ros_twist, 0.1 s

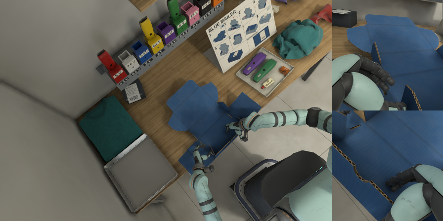R 417 50 26, -30 16 -94, 93 29 -25, 74, tips 12 -5 104, 18 83 106, 5 80 104. L 439 217 49, 10 -78 -61, -99 -13 0, 30, tips 14 -17 105, 17 -59 105, 4 -59 105. Base. Camera 245 323 1268, 38 -5 -92, -56 -81 -19

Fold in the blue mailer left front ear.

right_twist: {linear: {x: 0.000, y: 0.004, z: 0.000}, angular: {x: 0.00, y: 0.00, z: 0.00}}
right_gripper: {position: 0.059}
right_thumb: {thumb_x: 0.000, thumb_y: 0.000, thumb_z: 0.000}
right_index: {index_x: 0.000, index_y: 0.000, index_z: 0.000}
right_middle: {middle_x: 0.000, middle_y: 0.000, middle_z: 0.000}
left_twist: {linear: {x: -0.003, y: 0.044, z: 0.025}, angular: {x: 0.66, y: -0.60, z: -0.60}}
left_gripper: {position: 0.029}
left_thumb: {thumb_x: -0.002, thumb_y: -0.014, thumb_z: -0.001}
left_index: {index_x: 0.000, index_y: 0.000, index_z: 0.000}
left_middle: {middle_x: 0.000, middle_y: -0.014, middle_z: -0.001}
cmd_vel: {linear: {x: 0.000, y: 0.000}, angular: {z: 0.00}}
